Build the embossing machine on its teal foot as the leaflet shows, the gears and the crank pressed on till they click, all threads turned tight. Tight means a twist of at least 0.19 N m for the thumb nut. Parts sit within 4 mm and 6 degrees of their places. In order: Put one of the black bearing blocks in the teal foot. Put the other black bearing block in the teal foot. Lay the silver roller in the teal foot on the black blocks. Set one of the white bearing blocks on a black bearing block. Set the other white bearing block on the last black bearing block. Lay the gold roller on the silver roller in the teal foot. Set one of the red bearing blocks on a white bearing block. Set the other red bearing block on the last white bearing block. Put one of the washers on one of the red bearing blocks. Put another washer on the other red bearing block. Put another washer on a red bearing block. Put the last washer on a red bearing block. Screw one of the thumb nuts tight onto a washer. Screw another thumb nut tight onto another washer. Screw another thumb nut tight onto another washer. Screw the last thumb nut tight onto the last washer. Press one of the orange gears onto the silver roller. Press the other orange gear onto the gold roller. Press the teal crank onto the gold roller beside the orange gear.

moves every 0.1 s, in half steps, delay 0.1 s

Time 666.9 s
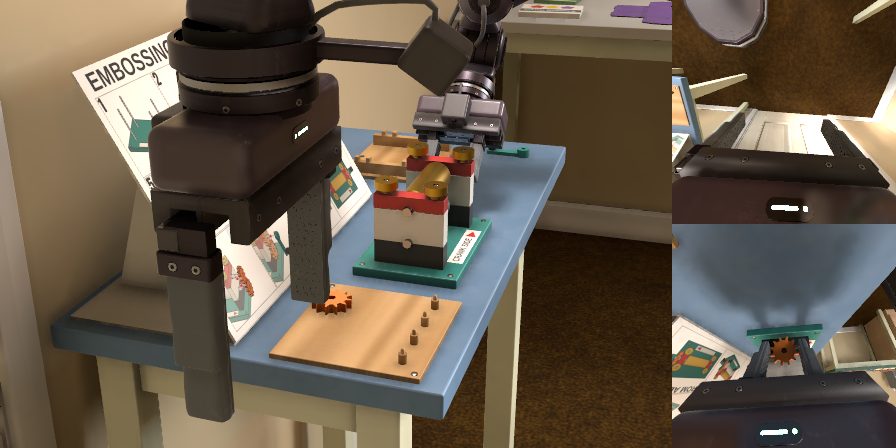C523 R531614534476571434594500465040e610526547 L490564357500600500465500406110e553475320

R499498490
R498498489
R498498489
R499498490
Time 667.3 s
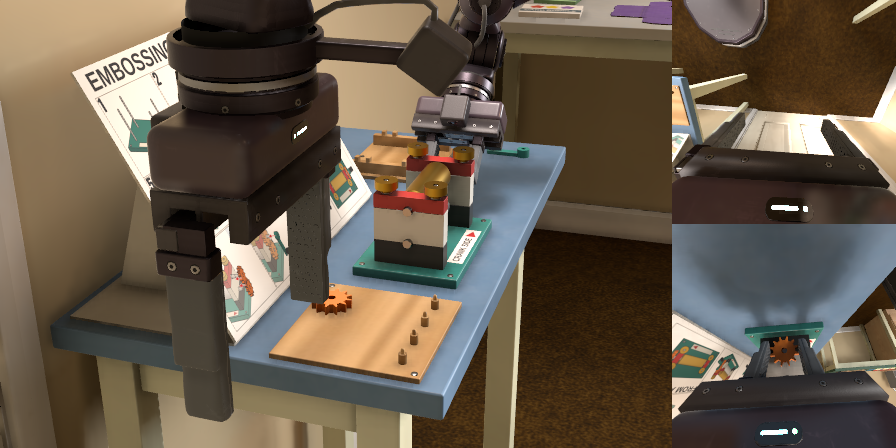C523 R530614532476571434594500465040e610526547 L490564357500600500465500406110e553475320

R501498492
hold
R499498493
hold
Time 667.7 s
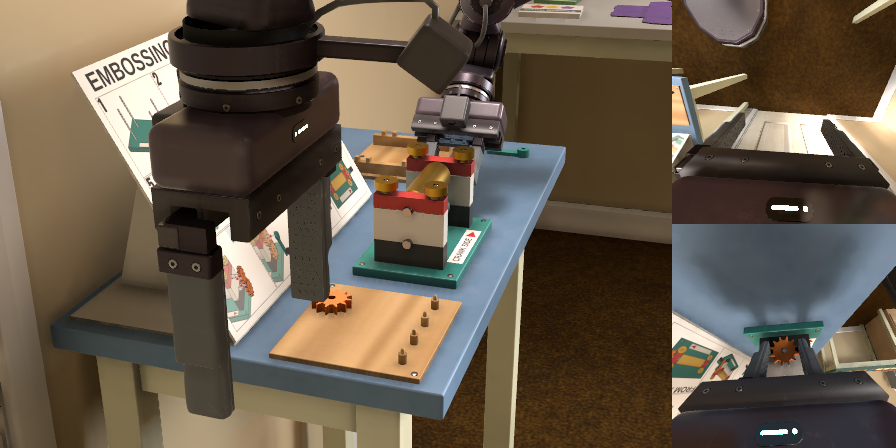C523 R530614532476571434594500465040e610526547 L490564357500600500465500406110e553475320

hold
R497496487
R494496478
R492494473
R489492467
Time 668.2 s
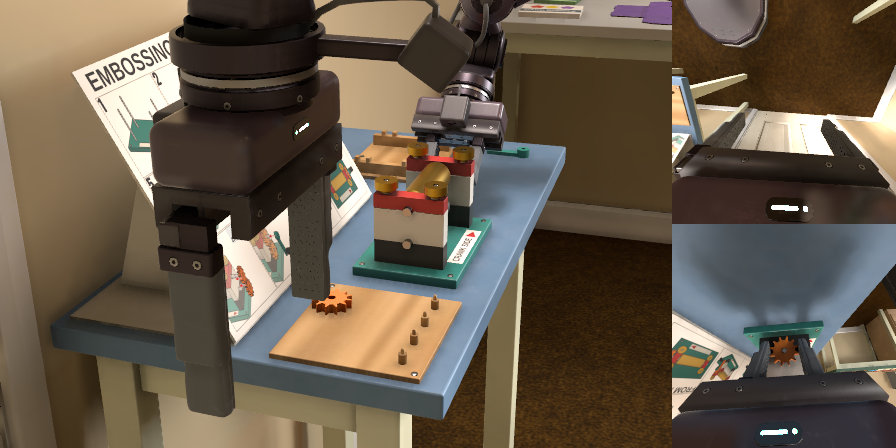C523 R530614532475572435593500464040e611526547 L490564358500600500465500406110e553475320

R488492462
R487492458
R487492458
hold
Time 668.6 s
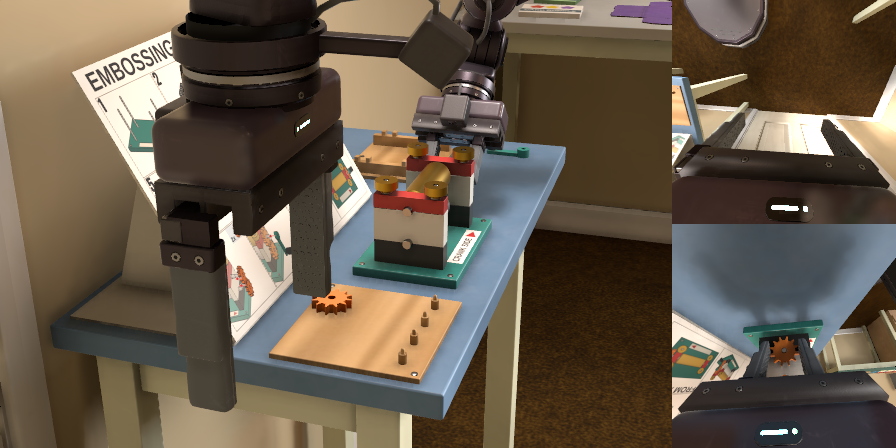C523 R530613532475573436593500463040e612526548 L490564358500600500465500406110e553475321

hold
R491494471
R495498483
R498498491
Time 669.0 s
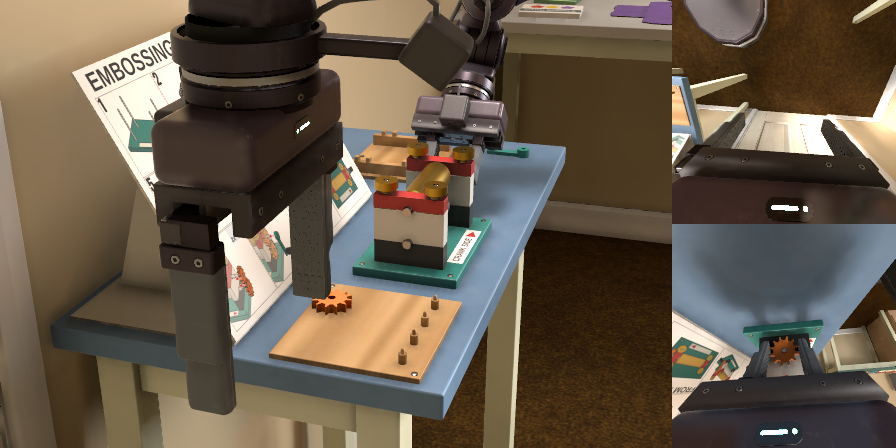C523 R530614532476573436593500464040e612526548 L490564357500600500465500406110e553475320

R500500500
R501500504
R504500507
R504500507
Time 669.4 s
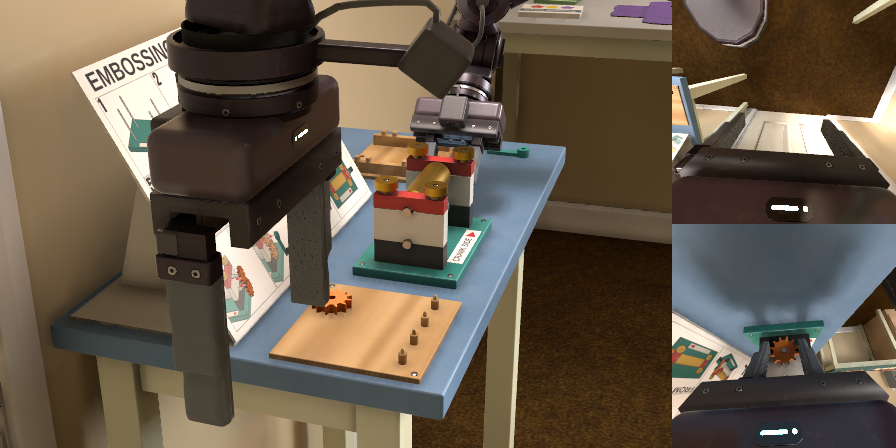C523 R530614532476571434594500466040e609527547 L490564356500600500465500406110e554475320

hold
hold
hold
R500500497
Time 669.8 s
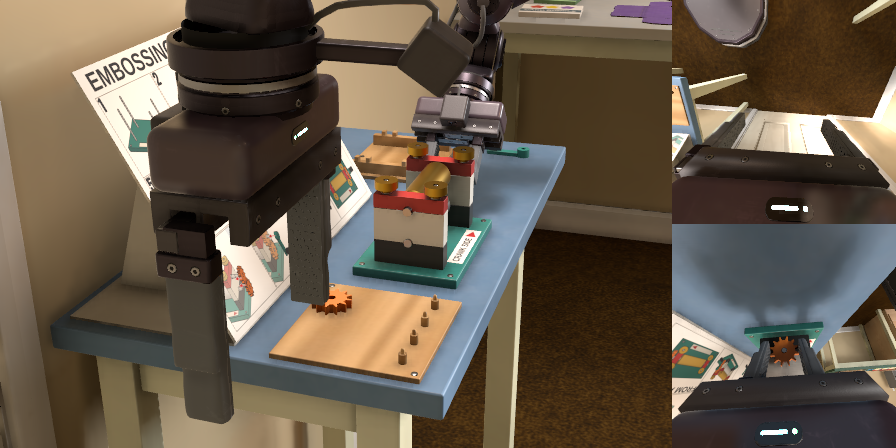C523 R530614532476571434594500466040e609527547 L490564357500600500465500406110e553475320

R499498493500500500514
R499498493
hold
hold
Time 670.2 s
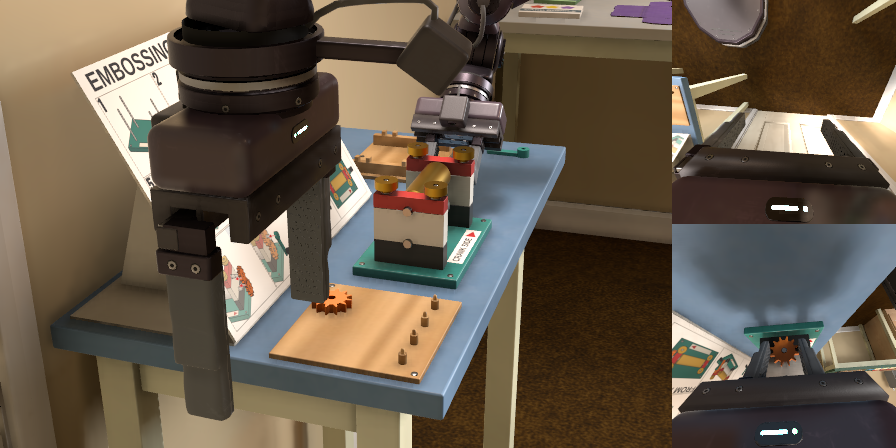C523 R530614532476571434594500466040e610527547 L490564357500600500465500406110e553475321

hold
hold
hold
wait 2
R506486510
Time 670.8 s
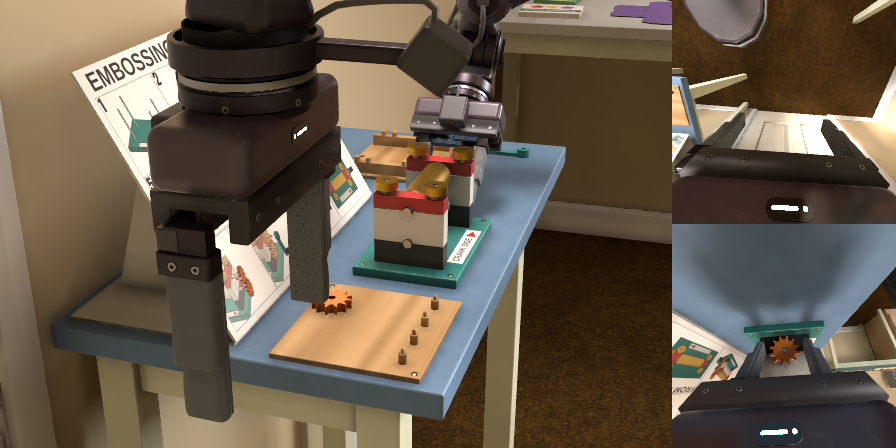C523 R530614532476571434594500465054e610527547 L490564357500600500465500406110e553475320

R511470525
R517454541
R521440551
R523428557504498502500
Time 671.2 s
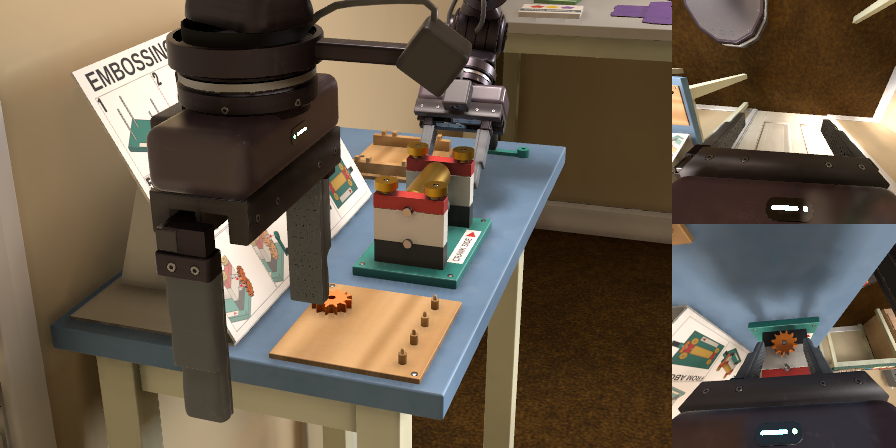C523 R532608537476571434594500465054e611524548 L490564357500600500465500406110e553475320

R519422549511494504500
R505424514526482509500
R488434474544468514500
R473456442551464516500
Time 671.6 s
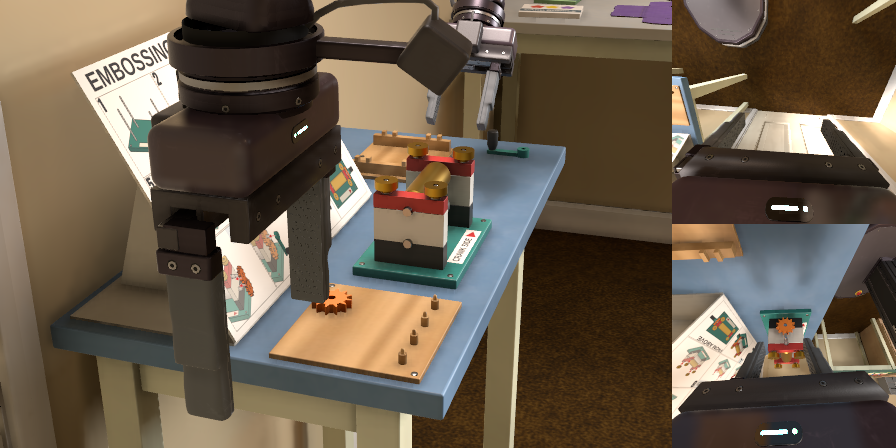C523 R535592547477577440596507472054e614514549 L490564357500600500465500406110e553475320

R464478423550466517500
R459490414550468517500e485478495
R459492414547468517500e468478491
R459492414547468517500e453478486
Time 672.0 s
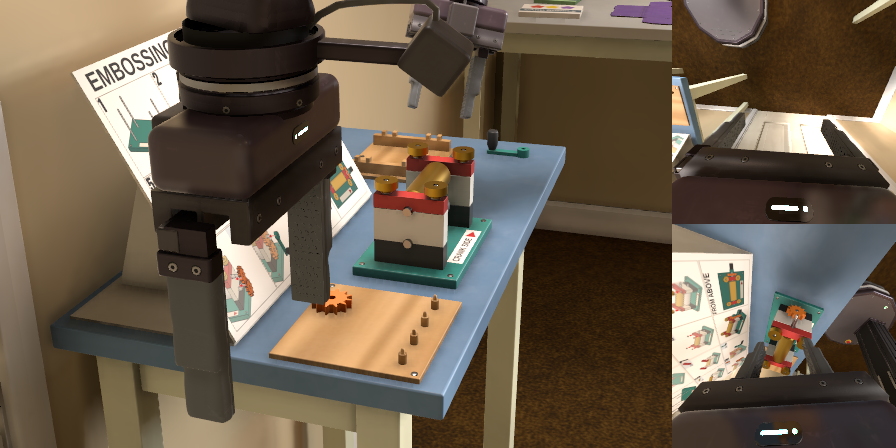C523 R527586531478592468597524504054e616508549 L490564357500600500465500406110e553475320

R460492415547468517500e439480479
R457490415547468517500e425476470
R457488415547468517500e418472461
R457488415547468517500e408472447
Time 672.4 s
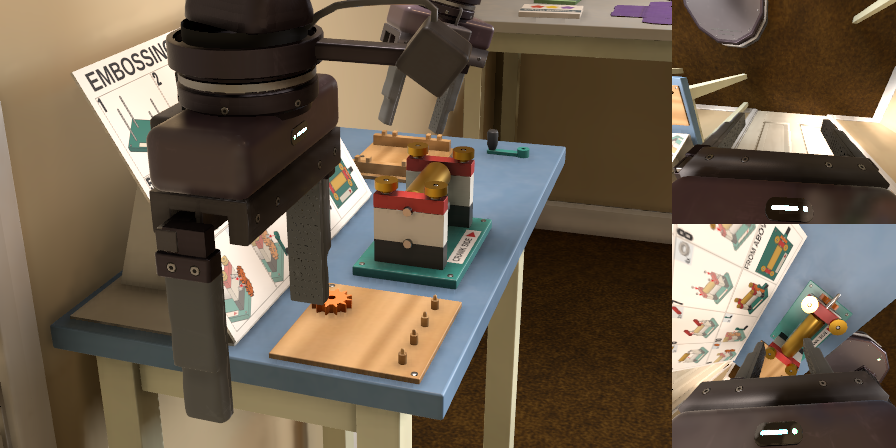C523 R518584512471596496588528537054e604503545 L490564357500600500465500406110e553475320

R457488415547470517500e402474434
R457492415547470517500e400478420
R457496415546468516500e403480404
R460512418544470514500e409498396
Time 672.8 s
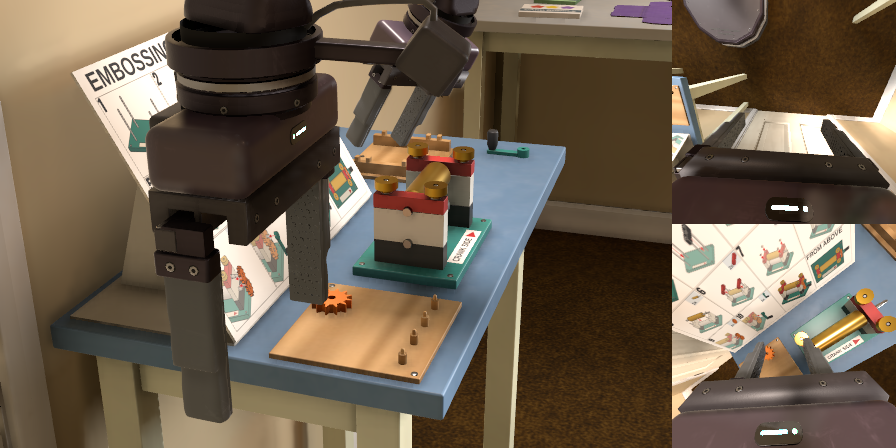C523 R507582493457587522572519566054e583497531 L490564357500600500465500406110e553474320

R464534425540472515500e419516396
R473562442532478512500
R483580462521486508500
R493584483510494505500
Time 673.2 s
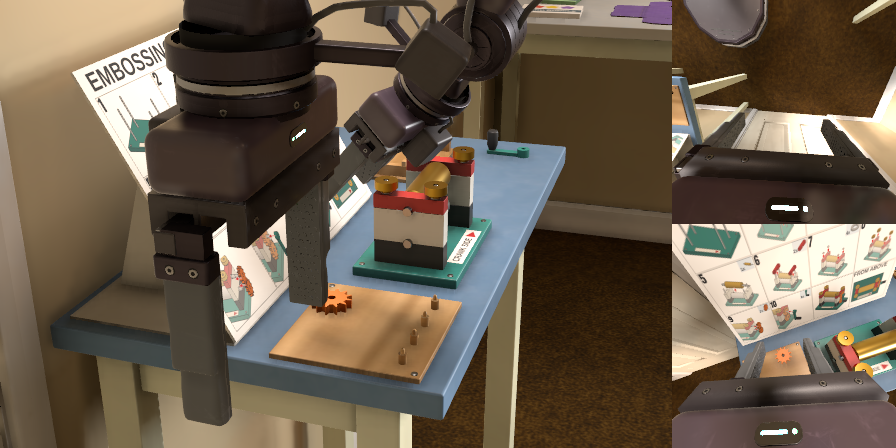C523 R499590477443573536556503583054e566499509 L490564356500600500465500406110e553474320

R500578497
R504558502500498500500
R504536502
R503516500
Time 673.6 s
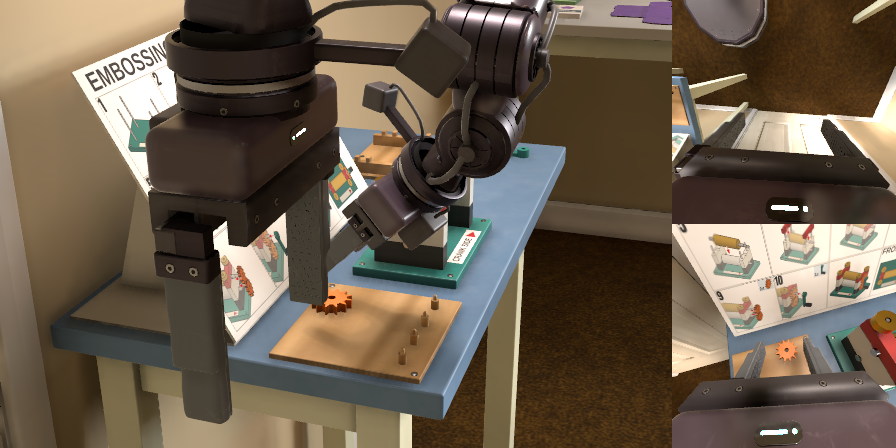C523 R497606475440571538553500585054e562510503 L490564357500600500465500406110e553474320

hold
R503498500
hold
hold
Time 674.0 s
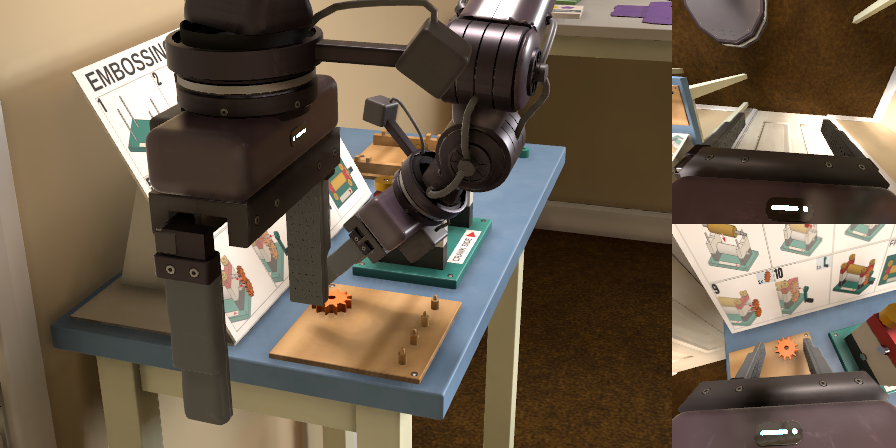C523 R497608474440571537553500585054e561511503 L490564357500600500465500406110e553475320

hold
R503498503
hold
R503500503
R504500502
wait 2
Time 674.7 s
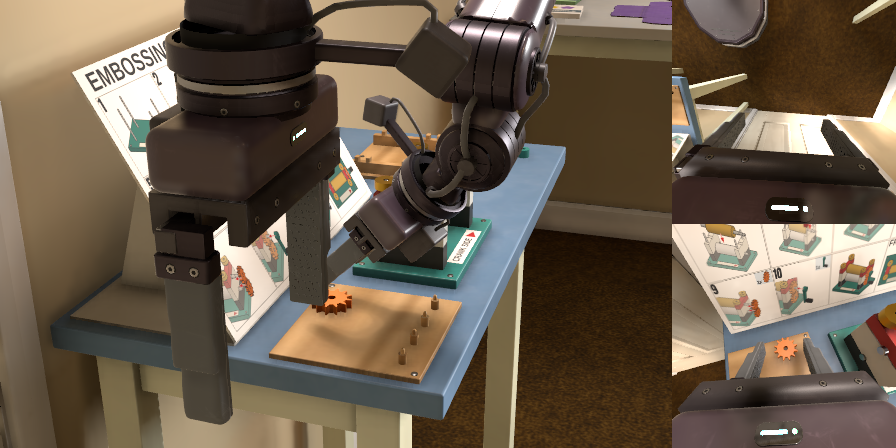C523 R498609475440571537553500585054e561511503 L490564357500600500465500406110e553474320

R498510504
R495522507
R492532509
R492536509
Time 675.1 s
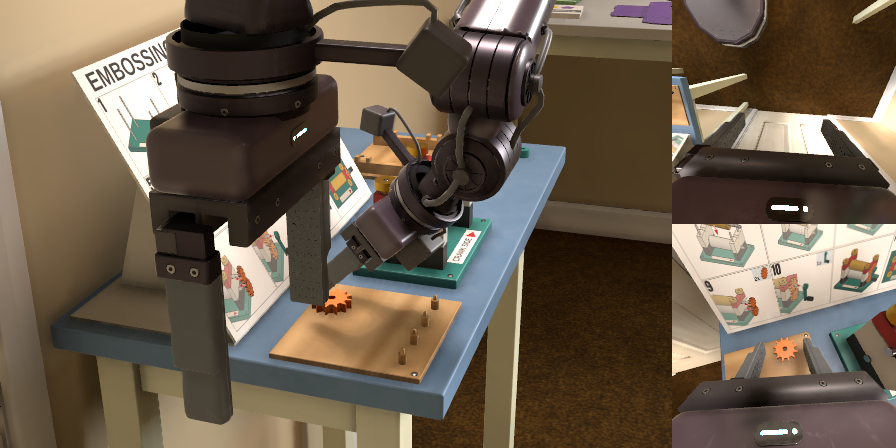C523 R496612476440571537553500585054e561513503 L490564357500600500465500406110e553474320

R492530507
R497520505
R500508503
hold
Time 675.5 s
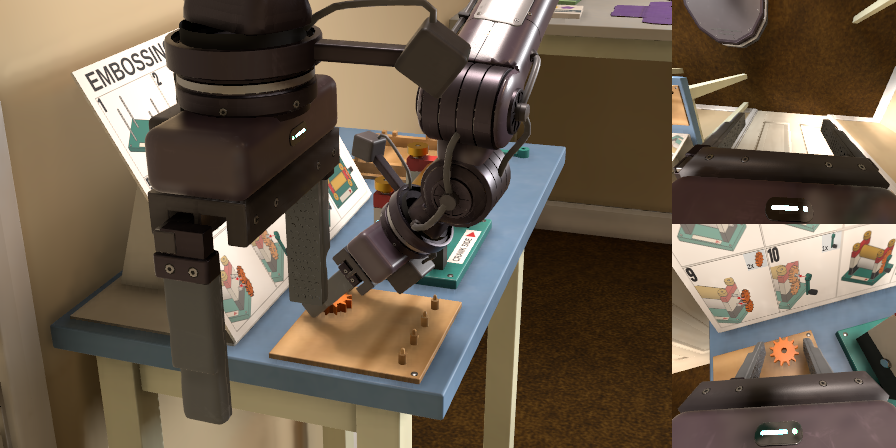C523 R495618477440571537553500585054e561517502 L490564357500600500465500406110e553474320

hold
R504498502498502501476
hold
R503498500500500500500
hold
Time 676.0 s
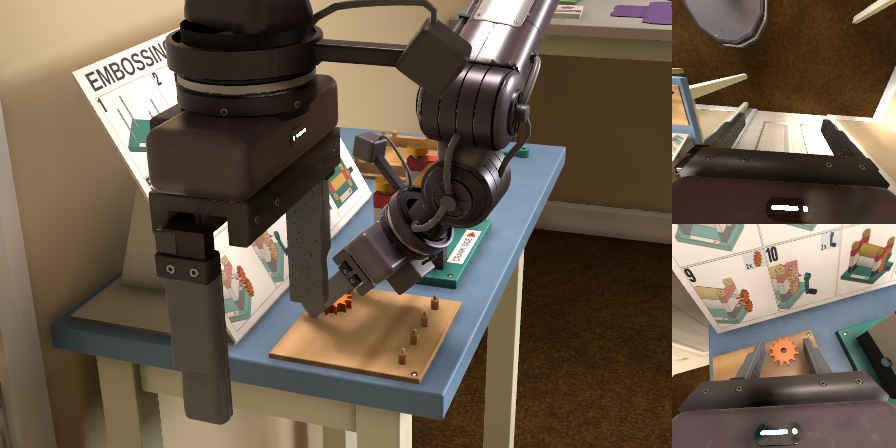C523 R495618477440571537553500585054e561517502 L490564357500600500465500406110e553475320

hold
hold
hold
hold
R501486502e498488494
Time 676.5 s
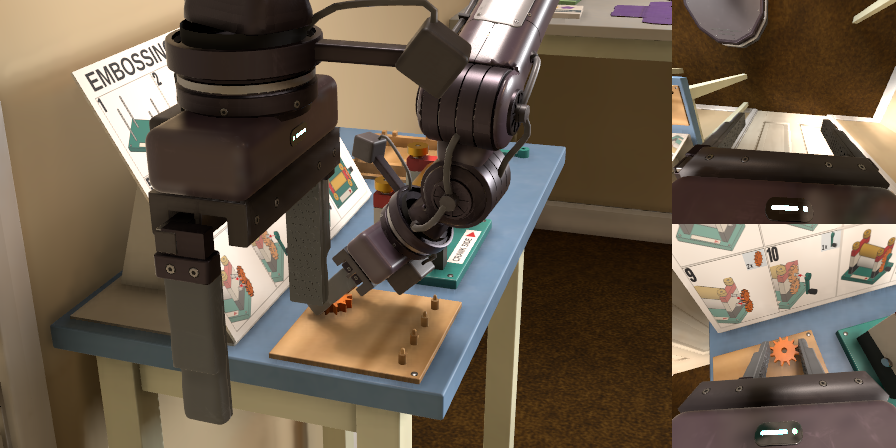C523 R495618477440571537553500585040e561517502 L490564357500600500465500406110e553474320

R501468502
R505444503
R509426508496502498500
R514416519487508498500
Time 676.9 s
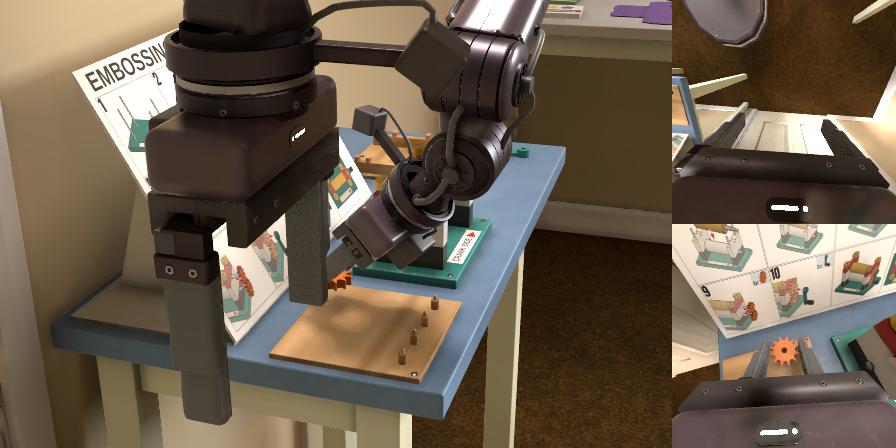C523 R495609477440571537553501585040e561512503 L490564357500600500465500406110e553475320

R521414533478512496500
R529426549468518494500
R539440562458522492500e579462599
R546458571451526490500e594484604
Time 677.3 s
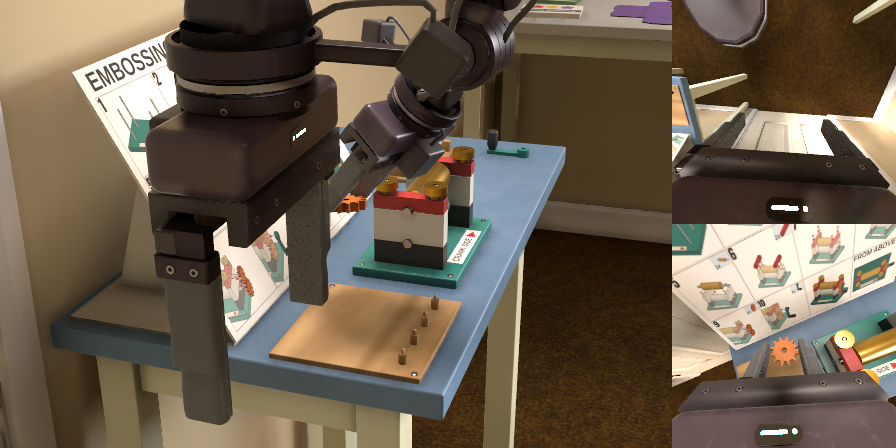C523 R500592485447580528563515577040e571501518 L490564357500600500465500406110e553475320

R550470576445528489500e607506600
R552478580443530489500e615518588
R550480578441530488500e616522571
R550482578443530486500
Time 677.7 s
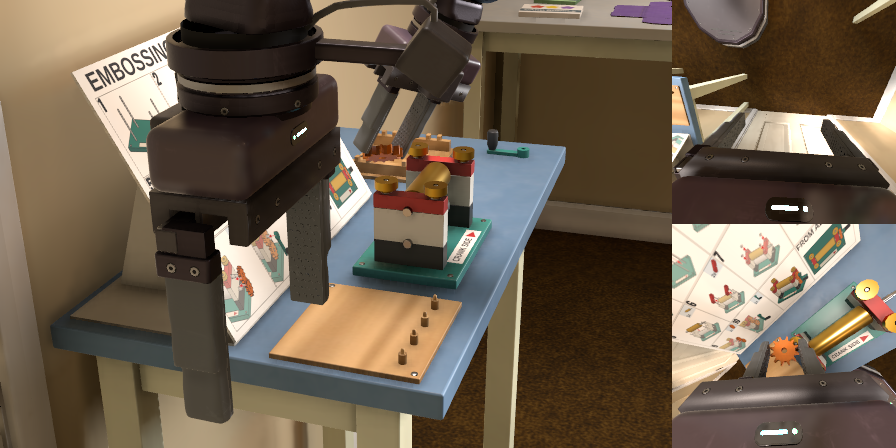C523 R511586502457590503579536550040e595500540 L490564357500600500465500406110e553474320

R549480580444530488500
R549478580444530488500
R547478578443530489500
R549482577443530489500
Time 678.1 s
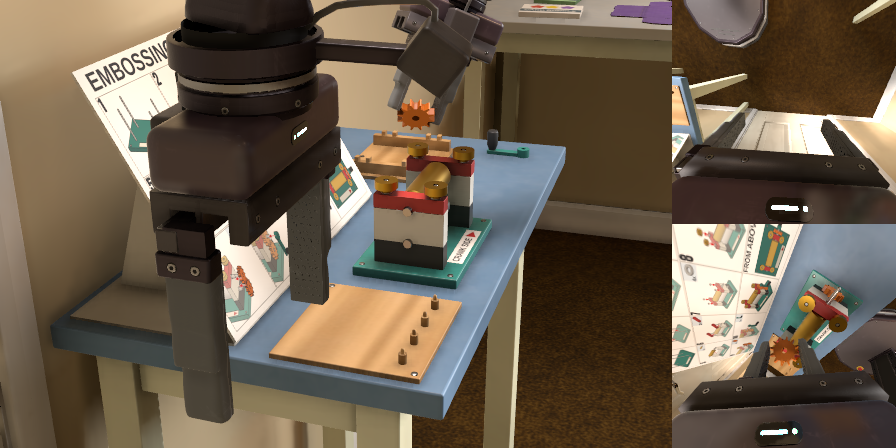C523 R521581520463589472590542513040e618506549 L490564357500600500465500406110e553475320

R548486575444530488500
R543506574447528488500
R538532565452524491500
R527554543468518494500
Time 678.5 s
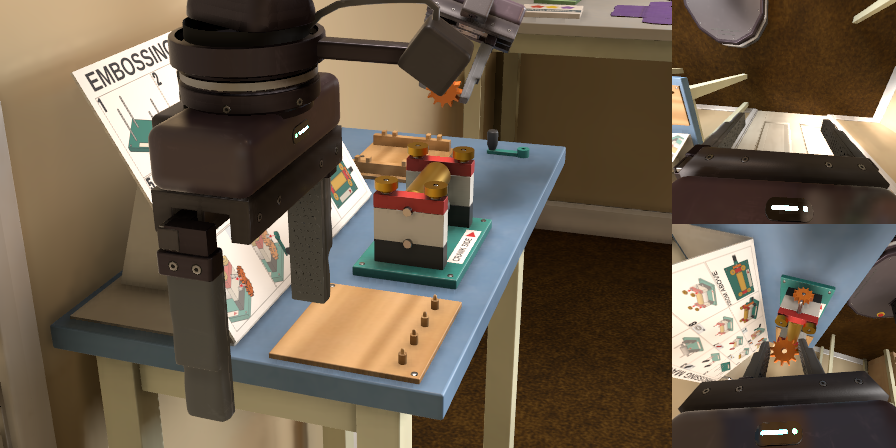C523 R531581537460574446592532476040e631511551 L490564357500600500465500406110e553474320

R514562522483510496500
R505552506493504498500
R503534500
R503516497
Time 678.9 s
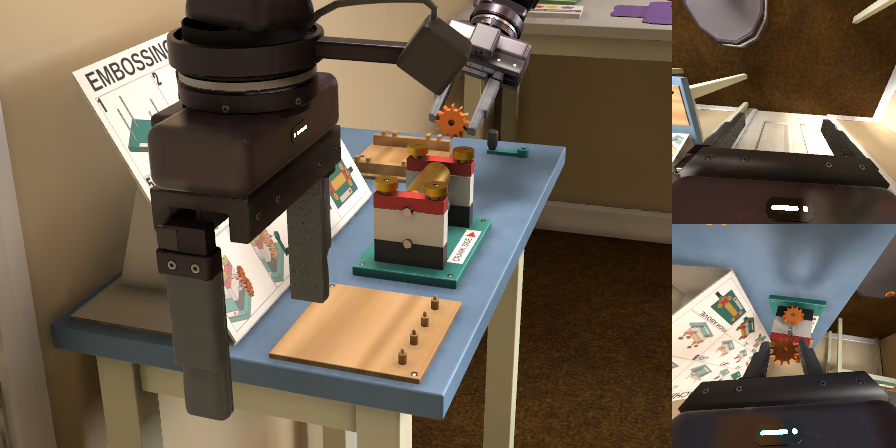C523 R533593542458568440591525466040e630516551 L490564357500600500465500406110e553474320

hold
R502498499
hold
hold
hold
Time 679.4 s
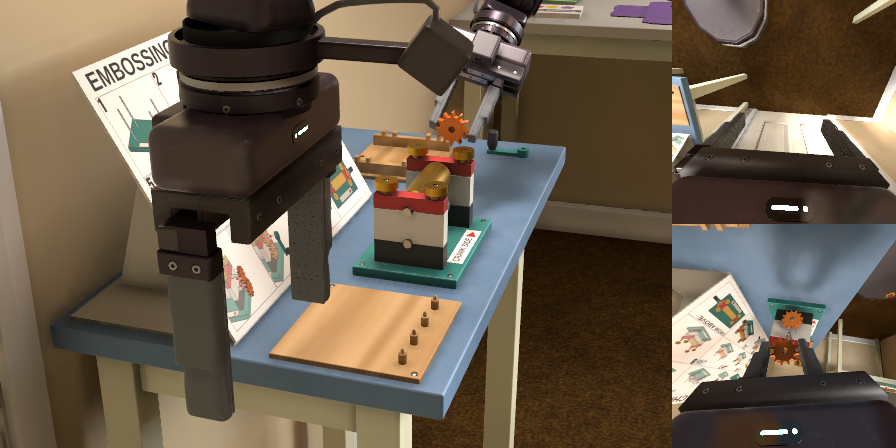C523 R534595541458568440590526466040e629517551 L490564357500600500465500406110e553474320

R502498496e494492500
R500498494
hold
hold
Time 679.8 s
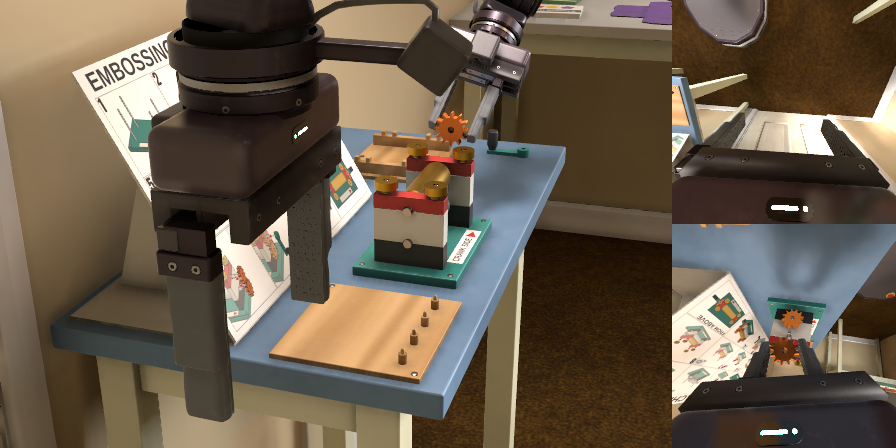C523 R533595541458568440591526466040e629516551 L490564357500600500465500406110e553475320

hold
R502514499
R500532497
R499542493
R498540491503500500500
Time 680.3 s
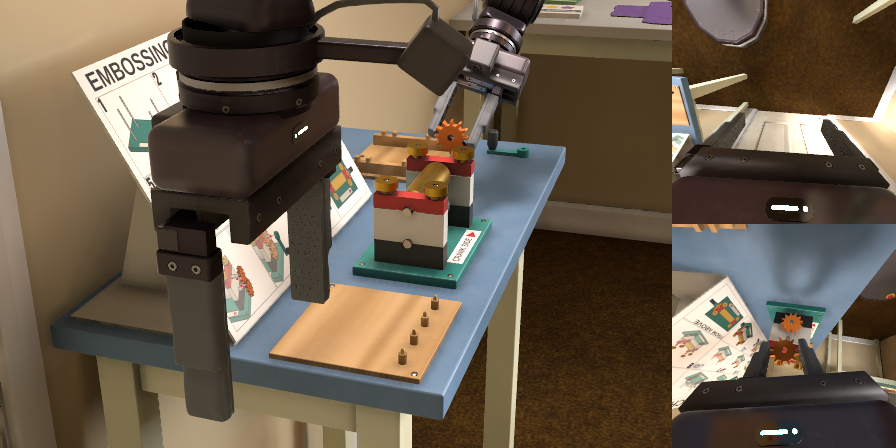C523 R533598541458568440591526466040e628517551 L490564357500600500465500406110e553475320

R497524487
R497506484
R497498484
R497498487
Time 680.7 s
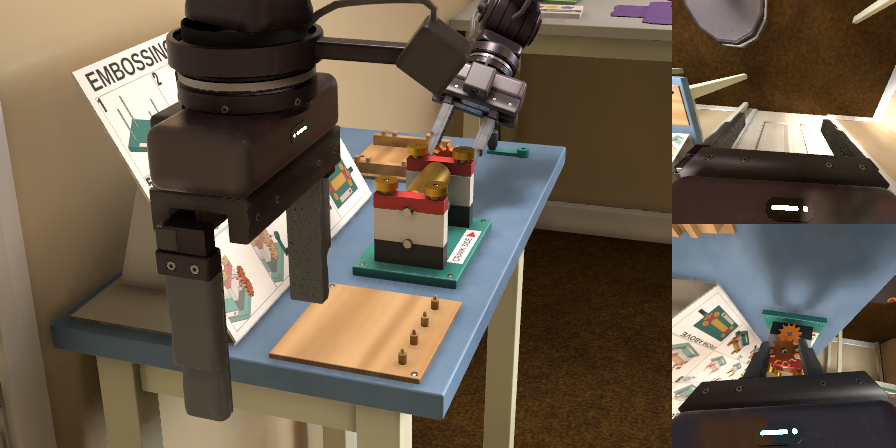C523 R532604538458569441591526467040e626519551 L490564357500600500465500406110e553475320

hold
R502498496
hold
hold
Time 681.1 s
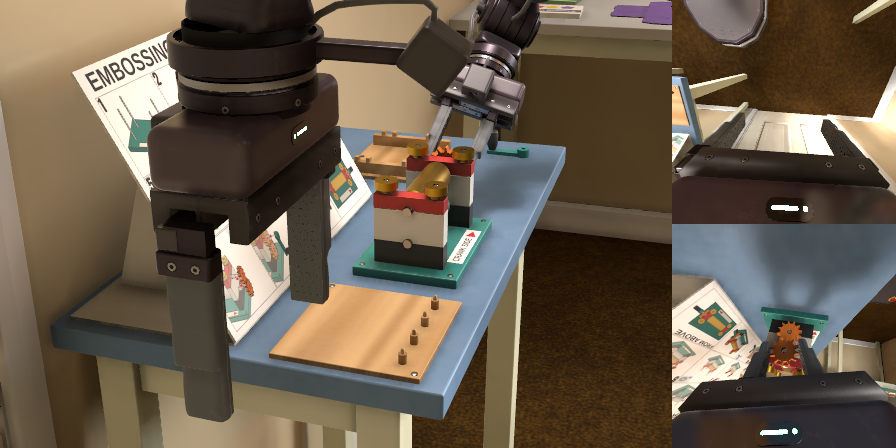C523 R531604536458569441591526467040e626519551 L490564357500600500465500406110e553475320

R502496496510500496500
R499494493517500493500
R499494493512500495500
R499498493504500499500
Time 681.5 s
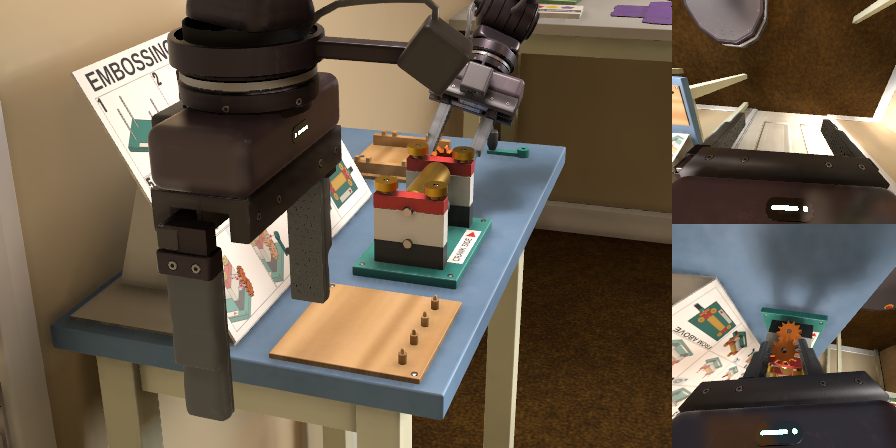C523 R531604536461575446591525468040e626518551 L490564357500600500465500406110e553475320

hold
R502498496
R502500496
hold
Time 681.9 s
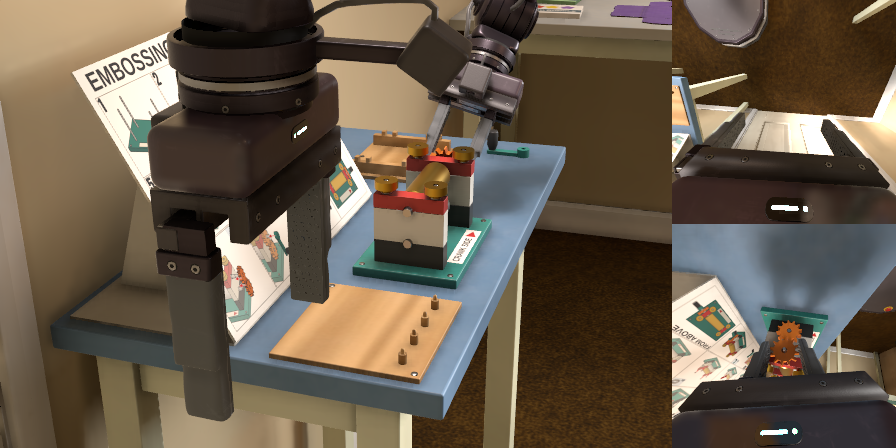C523 R531604535461575447591526469040e626518551 L490564357500600500465500406110e553475320

R500500497496500501500
R502500496490500504500
R502500496488500505500
R500498494490500504500
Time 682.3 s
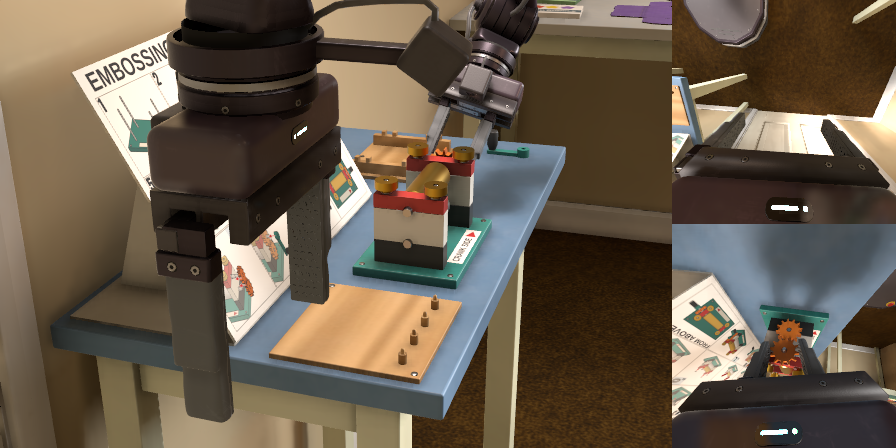C523 R531604534459572443591526467040e626518551 L490564357500600500465500406110e553475320

R498498491494500502500
R498498489
R498498486
R498498489
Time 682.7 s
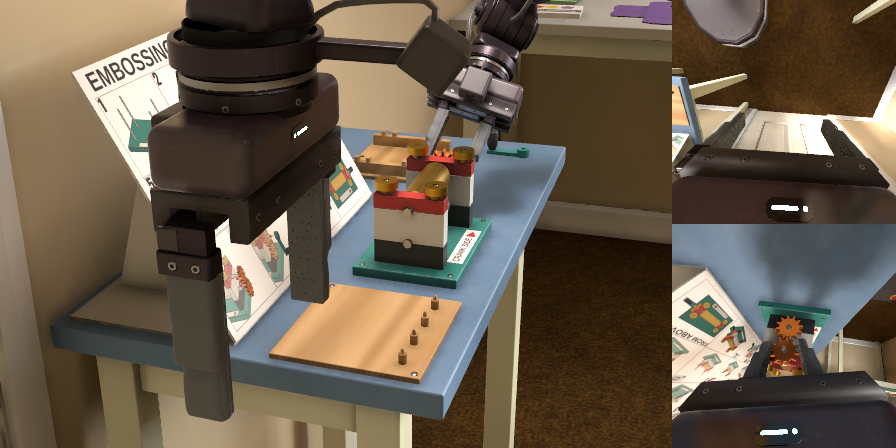C523 R530604533459569441591526466040e626519551 L490564357500600500465500406110e553475320

hold
hold
hold
R497496484
R495494473
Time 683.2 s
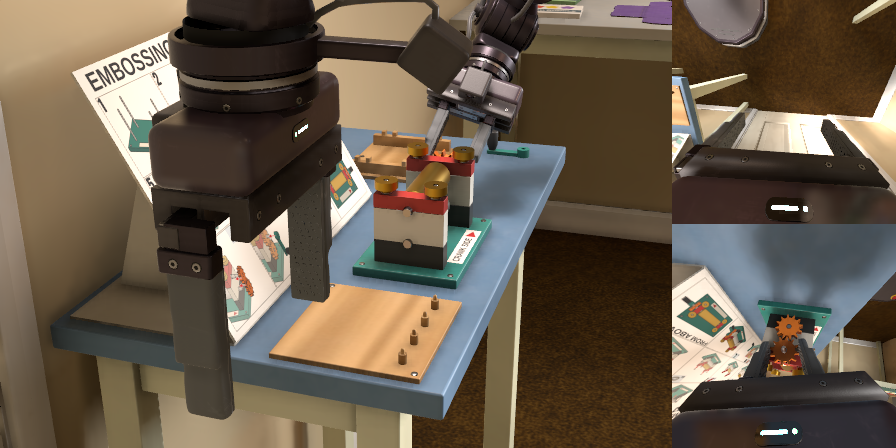C523 R530604532458569441591526466040e626520551 L490564357500600500465500406110e553475321

R492492464
R487490458
R489490457
hold
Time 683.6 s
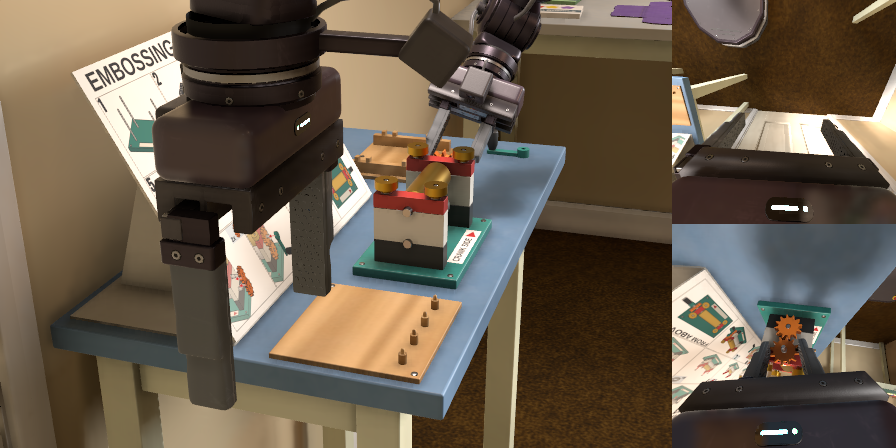C523 R530604532458570443590525465040e627519551 L490564358500600500465500406110e553475321

hold
hold
R492494473
R495496483
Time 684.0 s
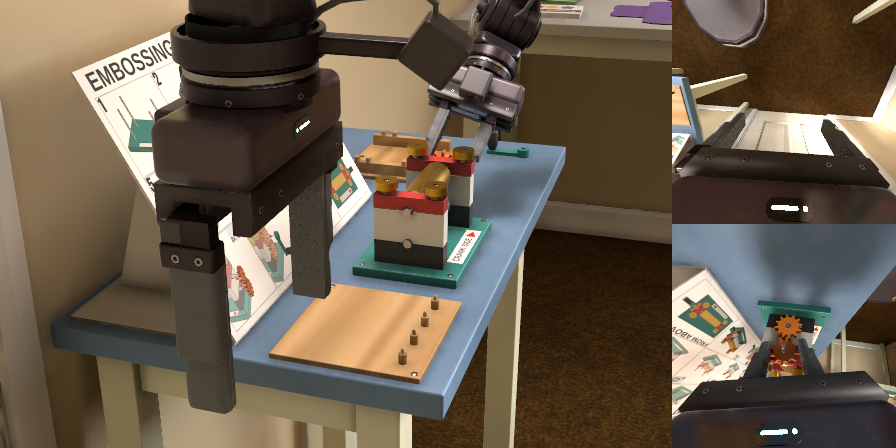C523 R530604532458571444590525465040e628519551 L490564358500600500465500406110e553475320

R499498493
R501500502
R502500506
R504500507498500501500
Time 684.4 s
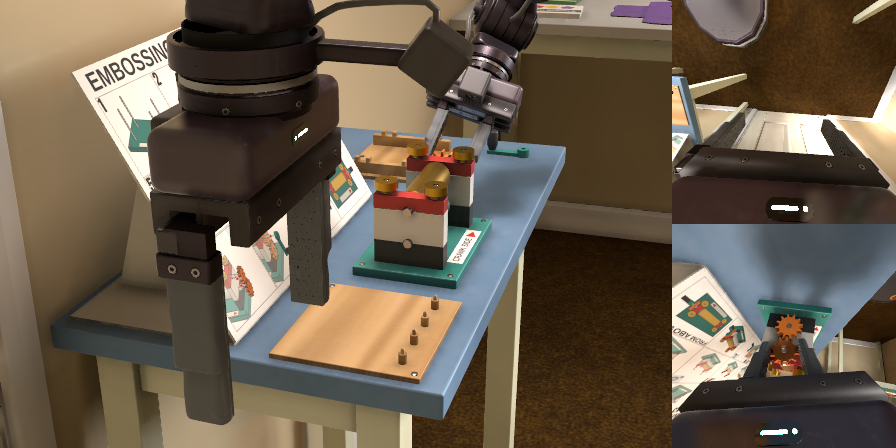C523 R530604532459569441591525467040e626520551 L490564356500600500465500406110e554475320

R504498507
hold
R503498503
hold
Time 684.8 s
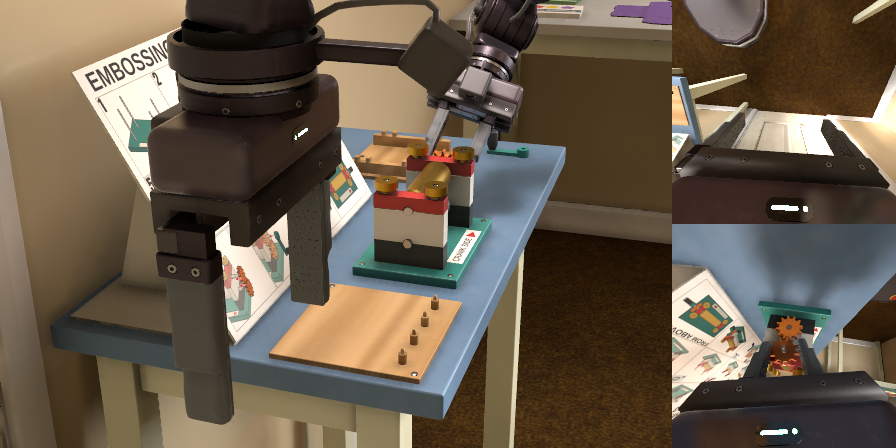C523 R530604533459569441591526467040e626520551 L490564357500600500465500406110e553475320

R503498503
R502498499
R500498494500500500514
R499498493
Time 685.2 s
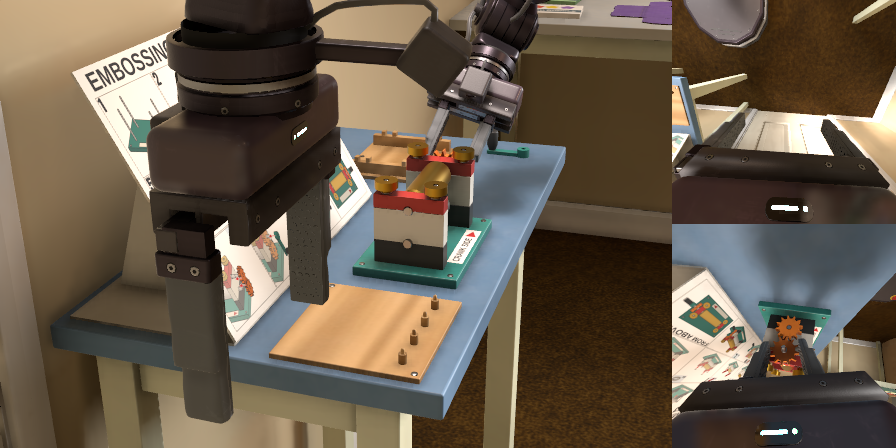C523 R530604533458569441591526466040e626520551 L490564357500600500465500406110e553475320

R500498494
hold
hold
hold
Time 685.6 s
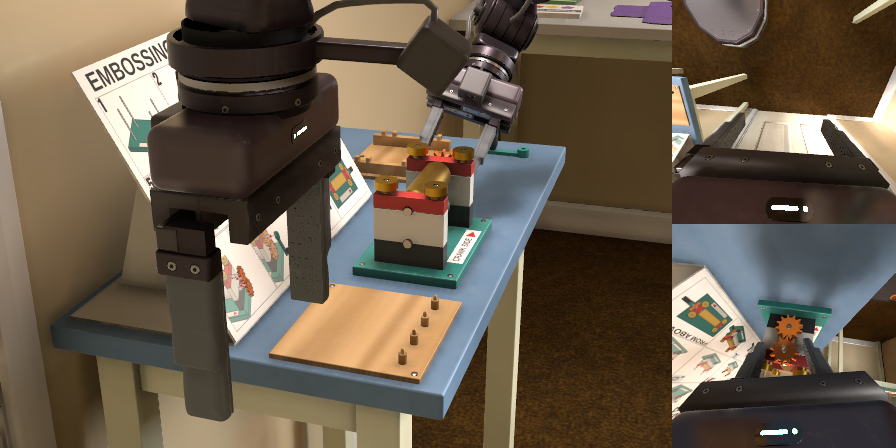C523 R530604532459569441591526466054e626520551 L490564357500600500465500406110e553475321

hold
R509486511
R518474521500500500472
R530462537504498502500
R541460552514492504500
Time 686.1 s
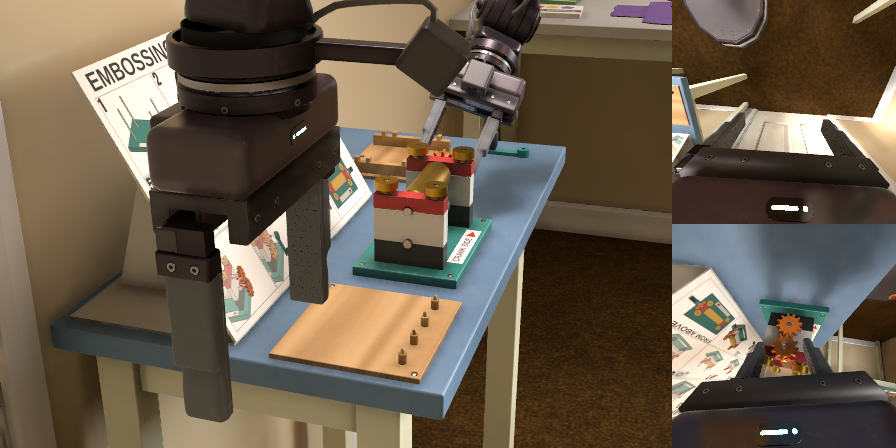C523 R531601535458569441591526466054e628519551 L490564357500600500465500406110e553475320

R547480565533478511500e518472500
R552506574554466516500
R552518577564460518500
R552522574564460518500
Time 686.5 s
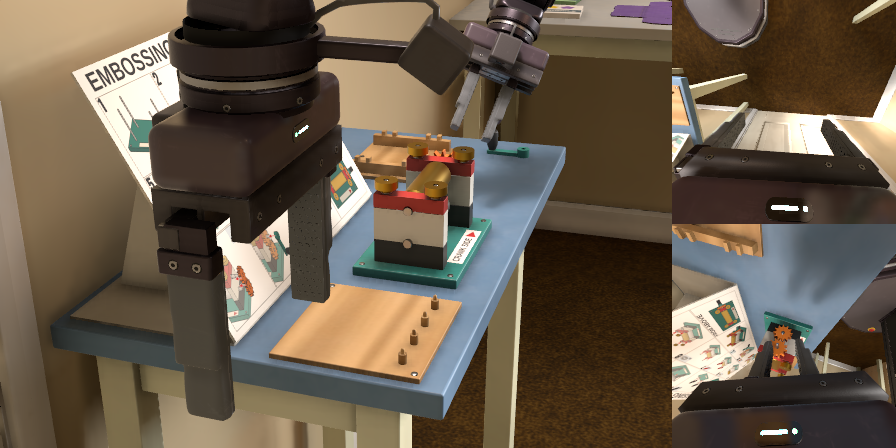C523 R541597549461579453591539489026e635514551 L490564357500600500465500406110e553474320

R550522576564460518500
R550520576566460517500
R549518577567458518500
R548516575565458520500
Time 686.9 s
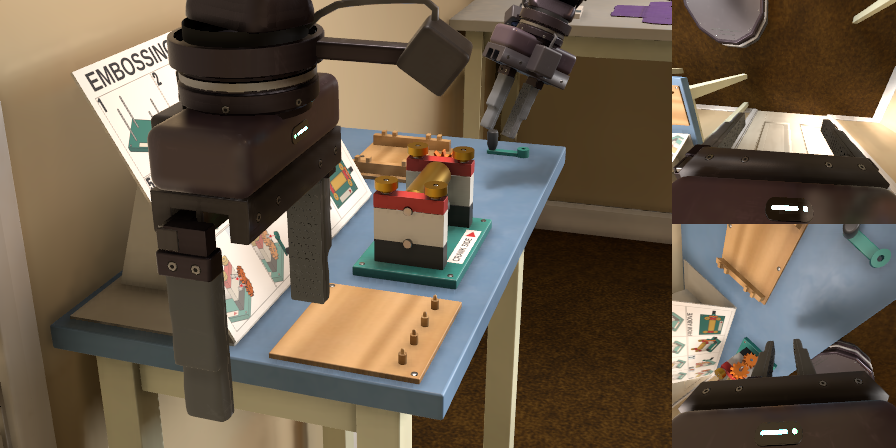C523 R552603566459590483582544537026e647515550 L490564357500600500465500406110e553474320

R546514574565460520500
R545512572564460518500e566516472
R544512568561462518500e558514473
R539510562556466518500e544506477
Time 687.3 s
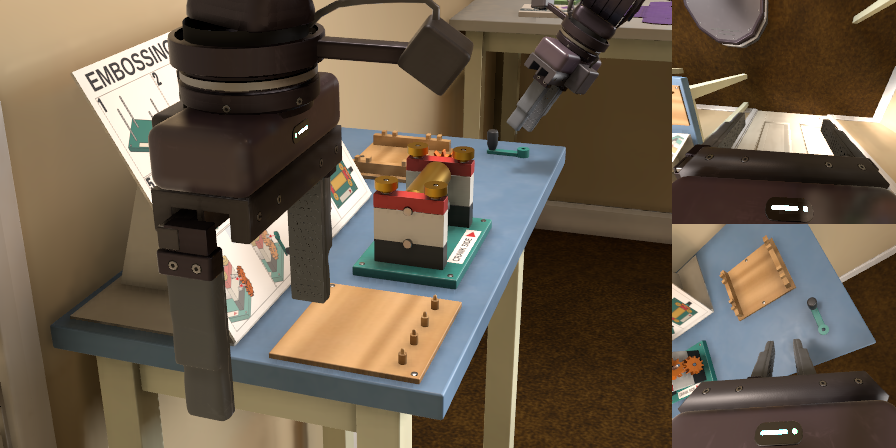C523 R563606583447584513558525578026e663518544 L490564357500600500465500406110e553474321

R530506546542474511500e523498487
R518502529528484507500e507494496
R508500512514492504500e498496501
R504498502504498502500e498496501
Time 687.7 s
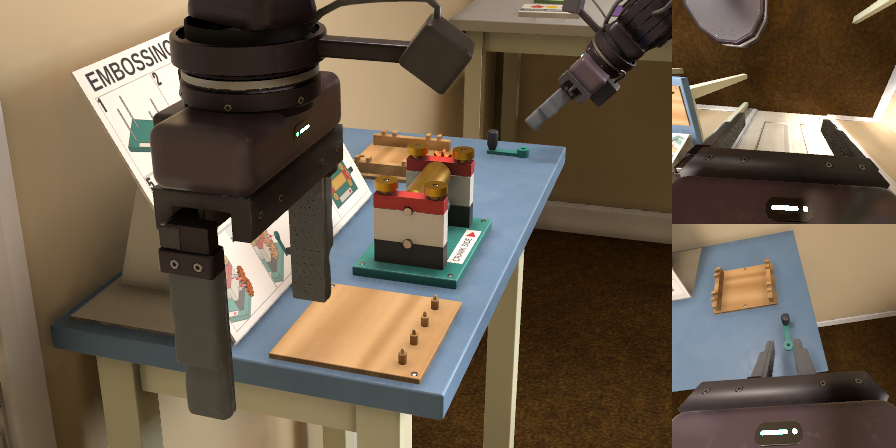C523 R569608594436572526539501592026e669519541 L490564357500600500465500406110e553474321

hold
hold
R496512501
R488528505
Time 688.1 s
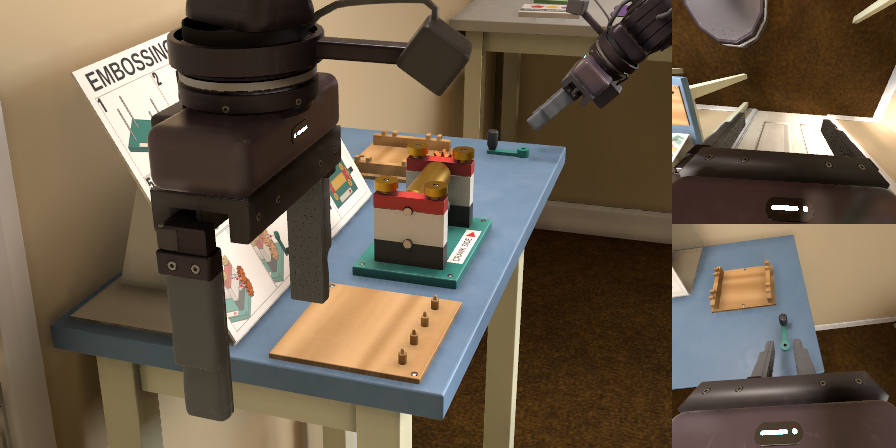C523 R569608594435571527538500592026e669518541 L490564357500600500465500406110e553474321

R484538506
R484542506
R486534505
R491522502
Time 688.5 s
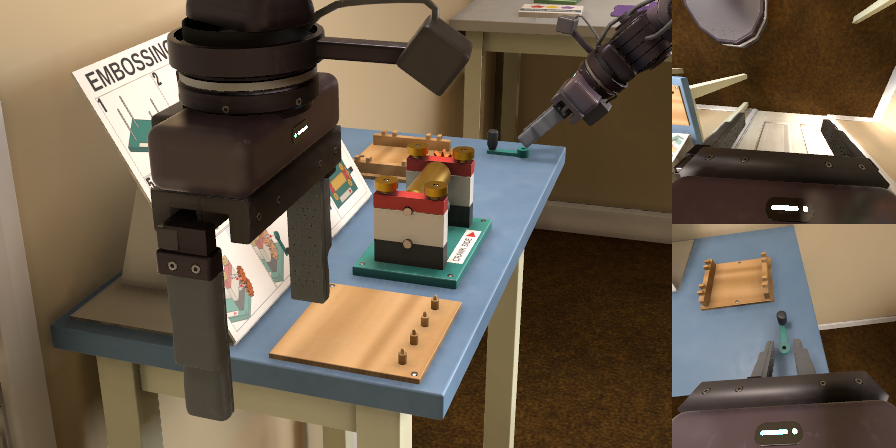C523 R566616596435571527538500592026e661518545 L490564357500600500465500406110e553474321

R497510500
hold
R500498497
R500498497500498500483
